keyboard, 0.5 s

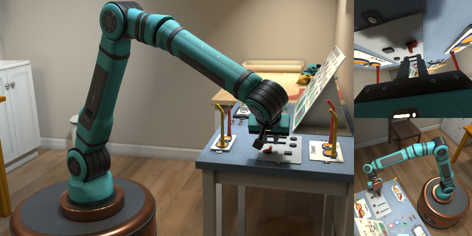R 270 390 1121, 22 71 67, -95 0 31, 20. Camera 432, -1 27 96, 100 3 0

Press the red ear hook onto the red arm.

> d1 f13 s1 q1
